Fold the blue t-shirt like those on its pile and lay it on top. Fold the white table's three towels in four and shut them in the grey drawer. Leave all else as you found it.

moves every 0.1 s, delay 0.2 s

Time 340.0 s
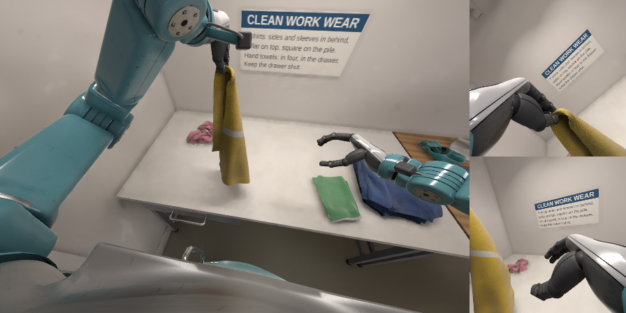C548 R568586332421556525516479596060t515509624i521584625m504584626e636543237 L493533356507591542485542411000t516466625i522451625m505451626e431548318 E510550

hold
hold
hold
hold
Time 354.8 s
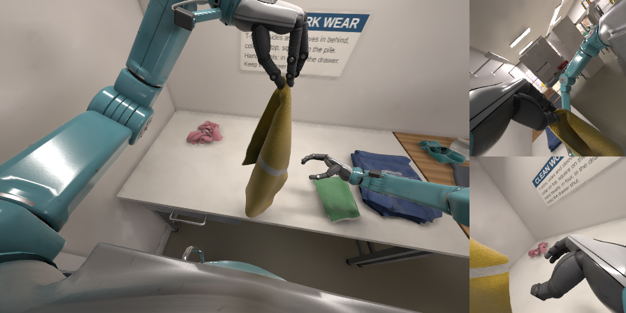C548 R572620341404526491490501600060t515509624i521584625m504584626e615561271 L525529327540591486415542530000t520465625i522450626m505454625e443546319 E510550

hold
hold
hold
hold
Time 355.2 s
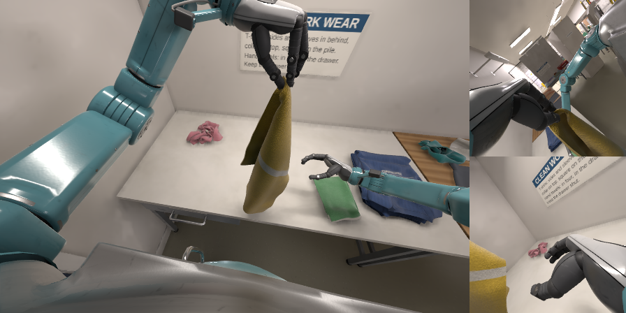C548 R572620341404526491490501600060t515509624i521584625m504584626e615561271 L525529327540591486415542530000t520465625i522450626m505454625e443546319 E510550

hold
hold
hold
hold
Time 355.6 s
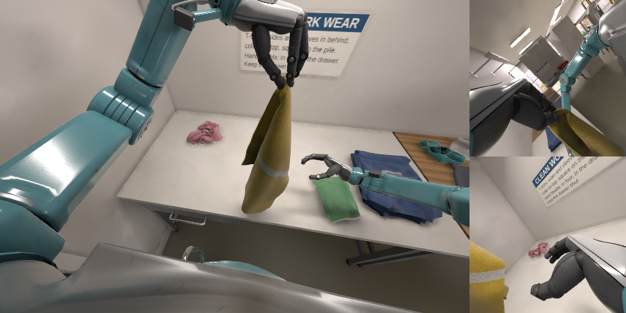C548 R572620341404526491490501600060t515509624i521584625m504584626e615561271 L525529327540591486415542530000t520465625i522450626m505454625e443546319 E510550

hold
hold
hold
hold
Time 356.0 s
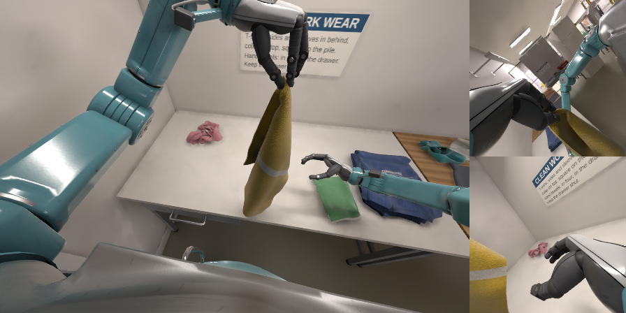C548 R572620341404526491490501600060t515509624i521584625m504584626e615561271 L525529327540591486415542530000t520465625i522450626m505454625e443546319 E510550

hold
hold
hold
hold
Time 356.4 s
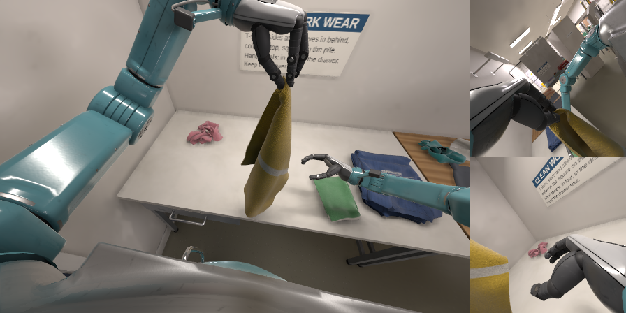C548 R572620341404526491490501600060t515509624i521584625m504584626e615561271 L525529327540591486415542530000t520465625i522450626m505454625e443546319 E510550

hold
hold
hold
hold
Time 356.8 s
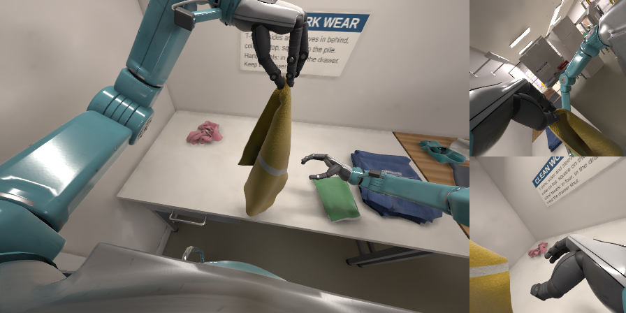C548 R572620341404526491490501600060t515509624i521584625m504584626e615561271 L525529327540591486415542530000t520465625i522450626m505454625e443546319 E510550

hold
hold
hold
hold
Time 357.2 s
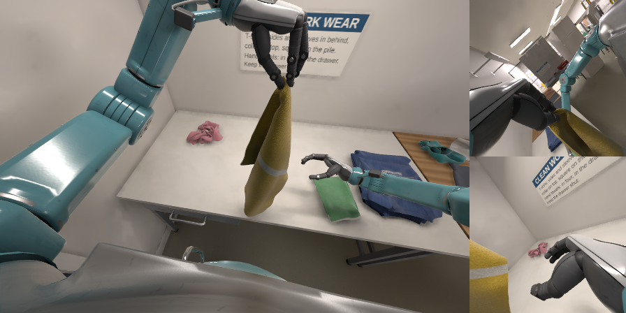C548 R572620341404526491490501600060t515509624i521584625m504584626e615561271 L525529327540591486415542530000t520465625i522450626m505454625e443546319 E510550

hold
hold
hold
hold
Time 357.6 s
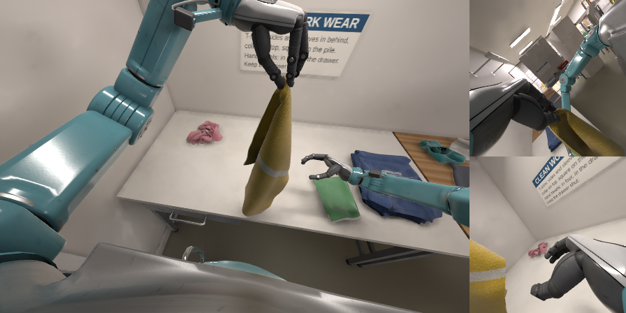C548 R572620341404526491490501600060t515509624i521584625m504584626e615561271 L525529327540591486415542530000t520465625i522450626m505454625e443546319 E510550

hold
hold
hold
hold
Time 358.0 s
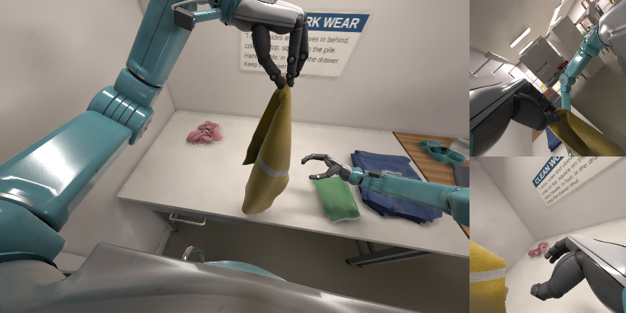C548 R572620341404526491490501600060t515509624i521584625m504584626e615561271 L525529327540591486415542530000t520465625i522450626m505454625e443546319 E510550

hold
hold
hold
hold
